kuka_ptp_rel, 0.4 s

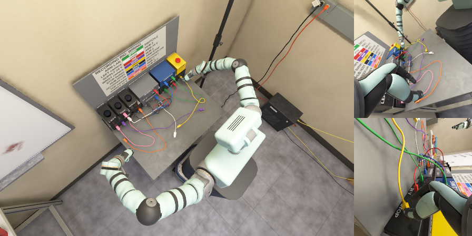R joints 91 64 -127 75 21 30 9, 601 -327 53, 58 -5 -81, 8 100 -1, 10, tips 13 24 104, 13 55 106, 6 38 60. L joints -25 136 6 97 -20 65 65, 414 368 238, 0 0 -100, -26 97 0, 12, tips 13 -22 104, 13 -57 105, 5 -36 62. Torso joints 264. Base. Camera 161 348 1304, 19 -29 -94, -74 -67 6

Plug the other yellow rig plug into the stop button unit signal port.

R: PTP_REL {A1 5.39, A2 10.50, A3 -0.72, A4 14.59, A5 -14.86, A6 3.61, A7 0.51}
R: GRIP(9.8)
R: SET_middle({middle_x -1.0, middle_y 0.2, middle_z 1.6})
L: PTP_REL {A1 -0.28, A2 0.08, A3 0.18, A4 -0.10, A5 0.09, A6 -0.02, A7 -0.05}
L: GRIP(12.1)
